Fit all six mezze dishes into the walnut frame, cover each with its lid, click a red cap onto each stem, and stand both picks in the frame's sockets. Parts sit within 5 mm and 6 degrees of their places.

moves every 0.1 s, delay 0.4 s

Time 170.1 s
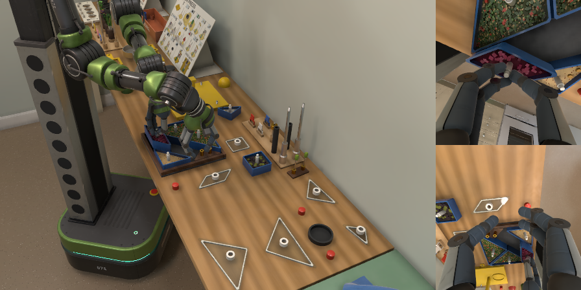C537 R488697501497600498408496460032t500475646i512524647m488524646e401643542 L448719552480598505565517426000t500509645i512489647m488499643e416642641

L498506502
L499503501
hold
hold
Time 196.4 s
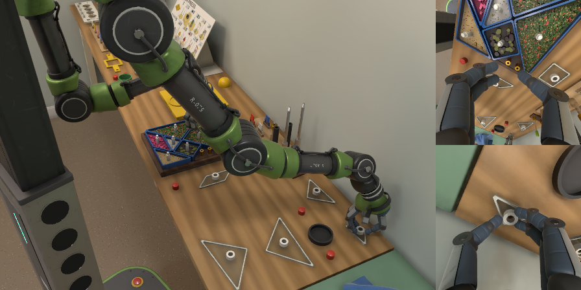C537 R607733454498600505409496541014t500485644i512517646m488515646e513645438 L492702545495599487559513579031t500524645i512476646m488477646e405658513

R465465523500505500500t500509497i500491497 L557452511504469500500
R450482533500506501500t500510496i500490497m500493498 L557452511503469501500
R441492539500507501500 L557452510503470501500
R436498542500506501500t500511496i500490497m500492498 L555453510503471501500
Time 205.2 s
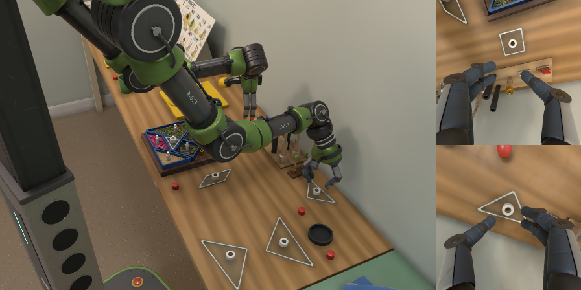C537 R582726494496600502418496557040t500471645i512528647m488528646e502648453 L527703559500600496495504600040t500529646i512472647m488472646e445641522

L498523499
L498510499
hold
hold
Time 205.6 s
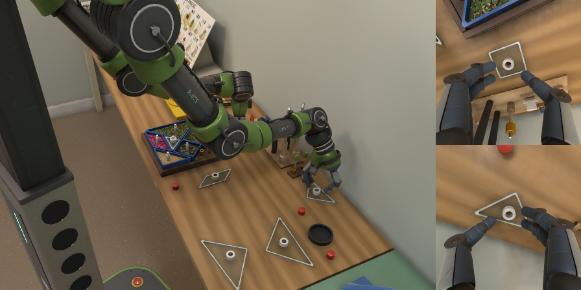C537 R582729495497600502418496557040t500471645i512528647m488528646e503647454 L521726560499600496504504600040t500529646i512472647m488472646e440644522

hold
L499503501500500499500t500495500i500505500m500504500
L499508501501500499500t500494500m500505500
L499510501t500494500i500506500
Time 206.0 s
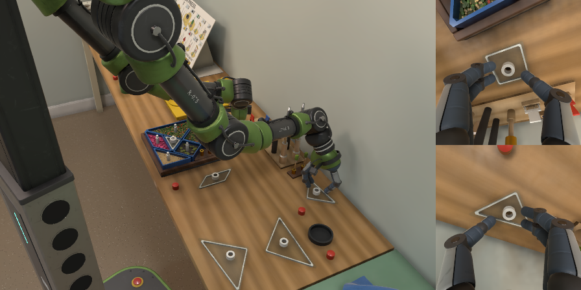C537 R582730495497600502418496557040t500471645i512528647m488528646e503647454 L521730560499600496504504600040t500529646i512472647m488472646e442643522

L499509500t500494500i500506500m500505500
L499505500t500494500i500506500m500505500
Lt500494500i500506500m500505500
Lt500494500i500506500m500505500
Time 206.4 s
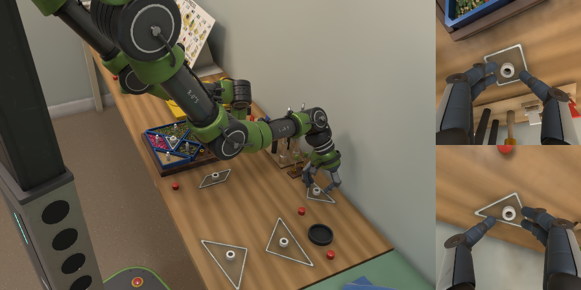C537 R582730495497600502418496557040t500471645i512528647m488528646e503647454 L521732560500600497504503600032t500525646i512476647m488475646e442643522

Lt500494499i500501499m500505500
Lt500494499i500500499m500505500
Lt500499500m500505500
L498500499t500498499i500504499m500501499
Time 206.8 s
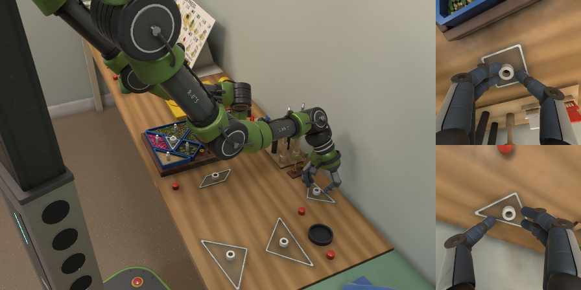C537 R582729495497600502418496557040t500471645i512528647m488528646e503647454 L521733561500600497504503600021t500518646i512481647m488481646e444642523

L498497499t500494498i500508498m500505498
L498488500t500489495i500511496m500508496
L498475500t500491497i500508498m500506498
L497459500
L494448498500502500500t500492497
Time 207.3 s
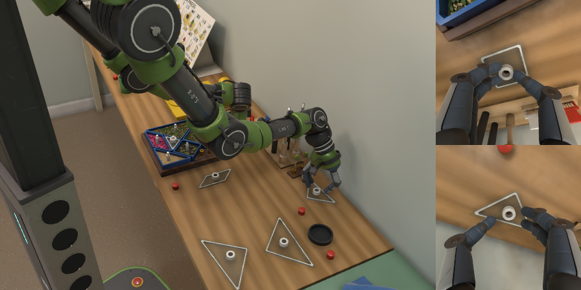C537 R582730495497600502418496557040t500471645i512528647m488528646e503647454 L521733561500600497504503600016t500515646i512481647m488484647e444642523

L482451493499508500500t500491496i500509497m500507497
L468461488499515500500t500490496i500510497m500508497
L451476482500523500500t500489495i500511496m500509497
L440486478500529500500
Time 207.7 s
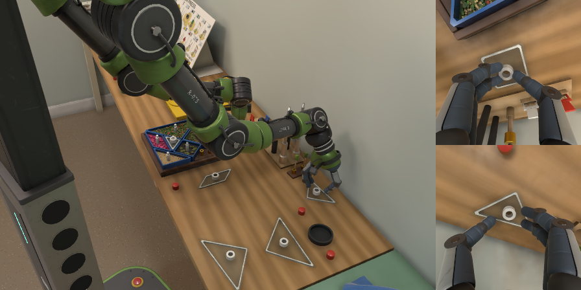C537 R582730495497600502418496557040t500471645i512528647m488528646e503647454 L521724560500600497504503600013t500514645i512483647m488485646e438646521

L433493475500533500500
L432497475500534501500
L434503476500533501500
L439508478500530500500
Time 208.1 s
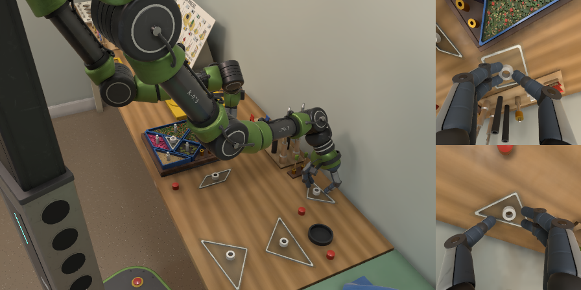C537 R582730495497600502418496557040t500471645i512528647m488528646e503647454 L512712557500600497518503598013t500514645i512483647m488485646e425652518

L453513482500523500500
L467514487500516500500
L483511493
L492506497499504500500
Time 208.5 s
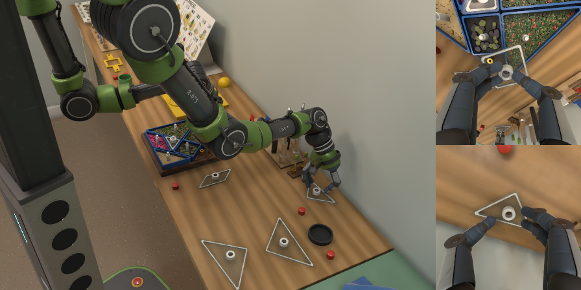C537 R582729495497600502418496557040t500471645i512528647m488528646e503647454 L487711548498600498558503581013t500514644i512483647m488485646e392659508

L498502499499501500500
L499500500
hold
R498500499t500503500i500496500m500497500
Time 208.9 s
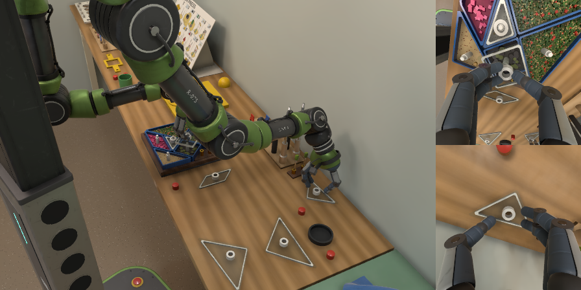C537 R582729495497600502418496557040t500471645i512528647m488528646e503647454 L477715544498600498572503569013t500514644i512483647m488485646e383658505

R499504499i500498500m500498500 L499500499503499502500
R499508498499500500500i500497500m500498500 L500501499505498504500
R499510498t500503500i500497500m500498500 L501502499505498504500
R499510499t500508498i500493499m500494499 L501503500
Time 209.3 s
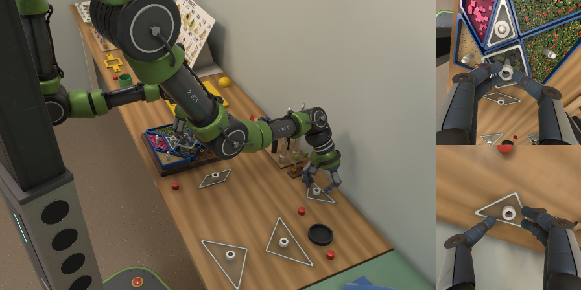C537 R582730495497600502418496557039t500471645i512528647m488527646e503647454 L476716544498600497573503569013t500514644i512483647m488485646e383658505

R499507500t500501500i500499500m500499500 L500505500
Ri500501500 L498508499
Rm500502501 L498511499
Rt500497501 L498514499
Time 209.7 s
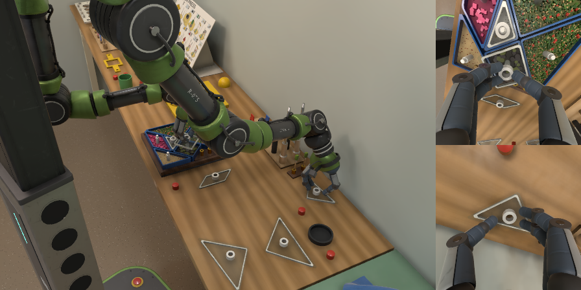C537 R582732494497600501418497557033t500475645i512524646m488525646e504646455 L477716544494600502571503570013t500514644i512483647m488485646e384659506

R499500499t500497501 L499513500
Rt500497501 L500510500
L500506499
Rt500496501 L500504498
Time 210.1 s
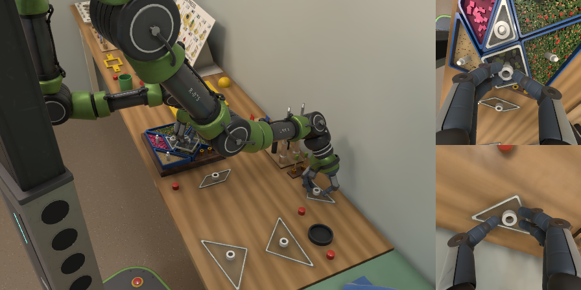C537 R582734495497600501418497557031t500476645i512524646m488524647e505645456 L476720544494600502571503570013t500514644i512483647m488485646e384659506

L500503498498500499500
L500503499497500498500
L499503500496500498500
Rt500497501 L499503501
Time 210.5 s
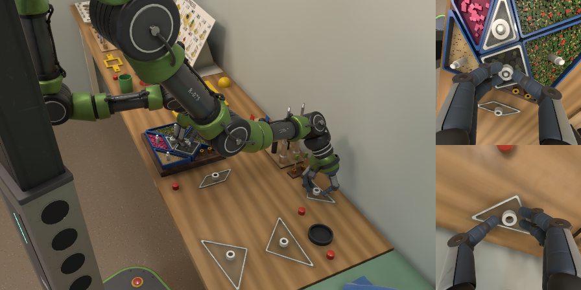C537 R582734494497600501418497557032t500476645i512524646m488525647e505645456 L477723543494600502571503570013t500514644i512483647m488485646e385659506

hold
hold
Rt500497501
hold
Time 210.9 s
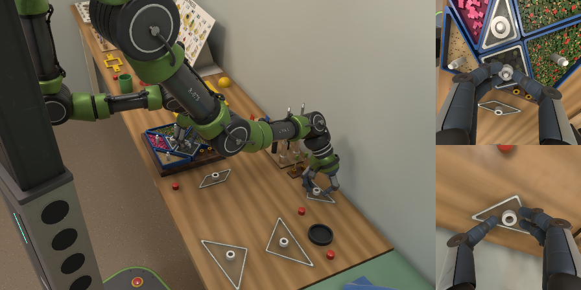C537 R582734495497600501418497557033t500475645i512524646m488525647e505645456 L477724543496600498571504570013t500514644i512483646m488485646e384659506

hold
R499501499501499500500t500504500i500496500m500495500 L500500499500499500500t500495498i500506498m500505498
R500502499t500505500 Lt500499500i500501500m500501500
Rt500505500i500496500m500495500 Lt500501500i500498500m500498500
R499502499t500505500i500496500m500495500 L499498500t500503500i500497500m500497500
Rt500505500i500496500m500495500 L500487500t500504500i500496500m500496500
Rt500505500i500496500m500495500 L503473501500499500500t500509500i500493500m500492500
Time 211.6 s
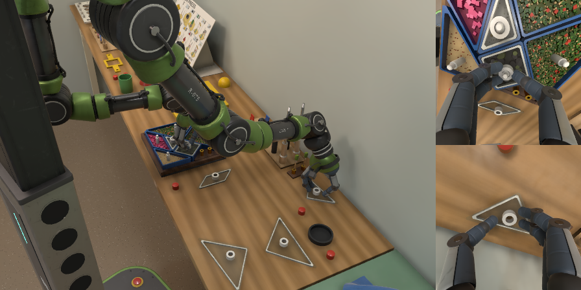C537 R582733494498600502418497557029t500476646i512522646m488522647e505646455 L477724543496600498571504571014t500514645i512483647m488485646e385659506

Rt500505500i500501500m500499500 L516459503500493500500m500494500
Rt500505500i500501500 L531452505500485500500t500506500i500497499
R498501499t500505500 L548453508500477500500t500503501
R499498499t500502500 L559458509500472500500i500501500
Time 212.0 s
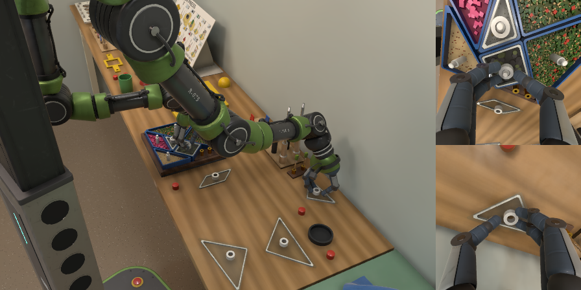C537 R583734494498600502417497556020t500481645i512519647m488517647e505646455 L477721544496600498570504571023t500519645i512478647m488480646e385659506

R498488499t500503499i500496499m500494498 L566462511500469500500
R498475499t500507497i500492498m500490497 L567462511500468499500
R497456500t500511495i500489497m500487496 L567462511500467499500
R493444501t500511495i500491497m500489496 L566462511500467499500
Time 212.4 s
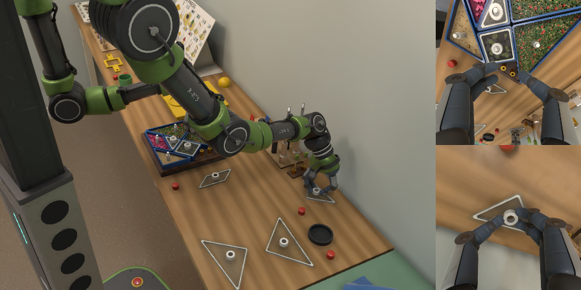C537 R582733494498600502417497556016t500485646i512520647m488518647e505646455 L491706546497600497552504585032t500525645i512475646m488476646e401659511

R479445505500497500500t500512495i500491497m500489496 L566462511501468500500
R464455510500495500500 L566462512501468500500
R447471515500492501500 L565463511501469499500
R436483518500490501500 L561465511500470499500
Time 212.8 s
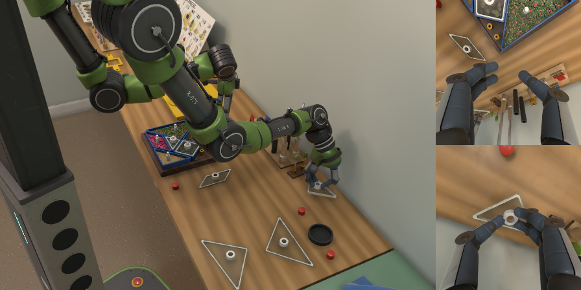C537 R582722494497600502417497556013t500486645i512517646m488515646e500649452 L515693550499600496516504599032t500525646i512476647m488476646e429651516

R429493520500489501500 L549471509500476499500
R427499520500488500500 L535478507500482500500
R427502521500488501500 L519487504501489500500
R427502521500488501500
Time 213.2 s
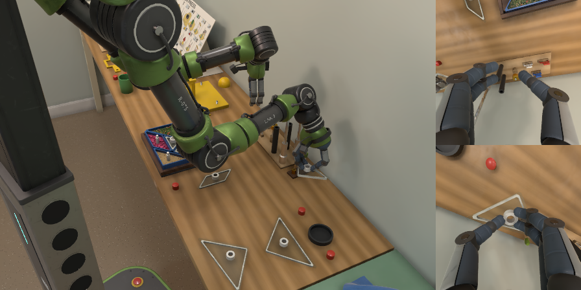C537 R570710498497600502414497551013t500486645i512517646m488515646e493652449 L535682554500600496483504598032t500525646i512476647m488476646e450638520

R427502521500489501500
R427502521500489500500 L498499500500500499500
R427503520500489501500
R428503520500488501500
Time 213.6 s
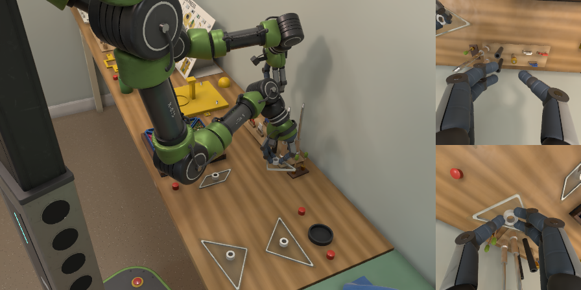C537 R543710506497600502407497537013t500486645i512517646m488515646e477657441 L548675556500600497462503593032t500525646i512476647m488476646e469617524

R428503520500488501500
R428503521500488501500
R427503521500489501500
R427503521500489501500
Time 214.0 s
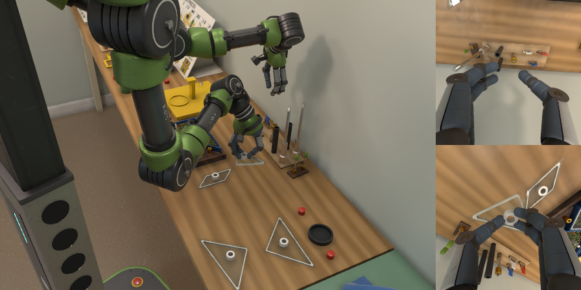C537 R518710513497600501403497525013t500486645i512517646m488515646e470658436 L548675556501600497462503593032t500525646i512476647m488476646e469618524

R427503521500489501500
R428503520500488501500
R430504520500489501500
R435506519500490501500 L499499499
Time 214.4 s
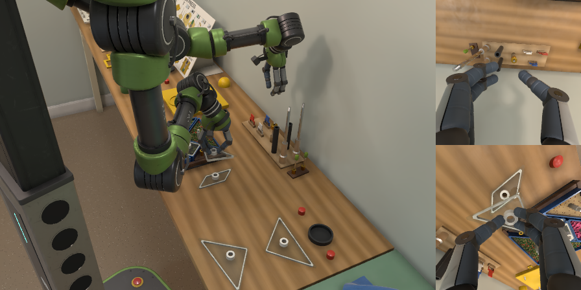C537 R494711520497600500401497511013t500486645i512517646m488515646e467658436 L548675556501600497462503593032t500525646i512476647m488476646e469618524

R448509515500492501500
R463511511500494501500
R479509505
hold
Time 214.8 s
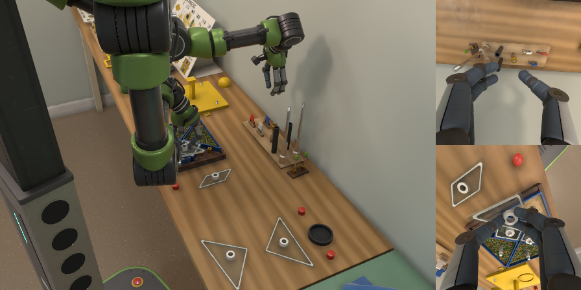C537 R470713527497600500400497498013t500486645i512517646m488515646e464658441 L548675556501600497462503593032t500525646i512476647m488476646e469618524

hold
hold
hold
R500500499503500499500
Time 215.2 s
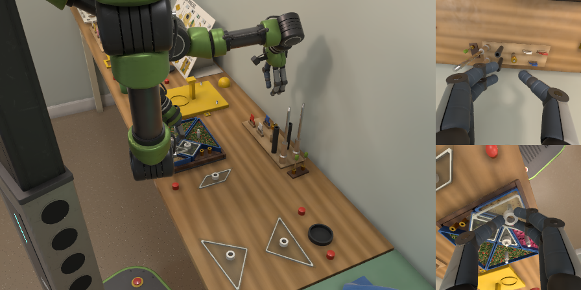C537 R461716529496600499400496493013t500486645i512517646m488515646e462657444 L548675556501600497462503593032t500525646i512476647m488476646e469617524

R501501499505499498500
R500505499
R500509500503500498500
R500514499
R500515499
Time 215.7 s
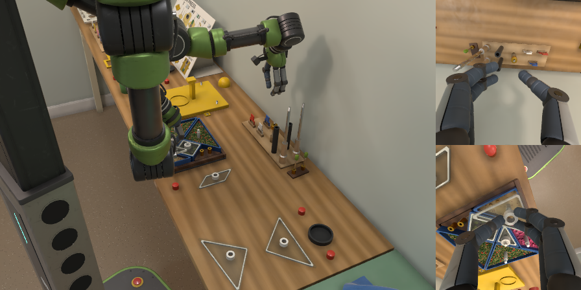C537 R461716529496600501400496493013t500486645i512517646m488515646e462657444 L548675556501600497462503593032t500525646i512476647m488476646e469617524

R499514499500500500500
R499510500
R498506499
R499504499
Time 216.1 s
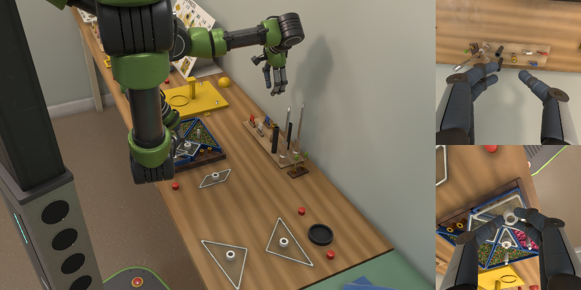C537 R461720529498600504400499492013t500486645i512517646m488515646e462658441 L548675556501600497462503593032t500525646i512476647m488476646e469617524

R499503499498500501500
R499503499497500501500
R499503500496500501500
R500503500496500501500
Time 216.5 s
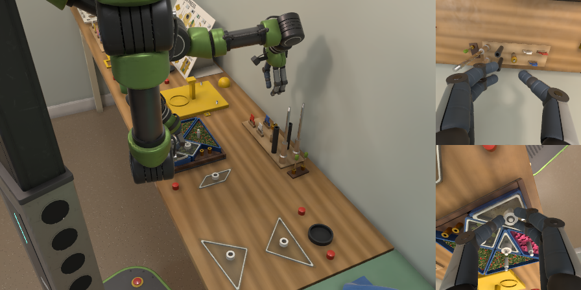C537 R461723529498600504400499492013t500486645i512517646m488515646e462658442 L548675556501600497462503593032t500525646i512476647m488476646e469617524

R500502500
hold
hold
Rt500508497i500493498m500492497
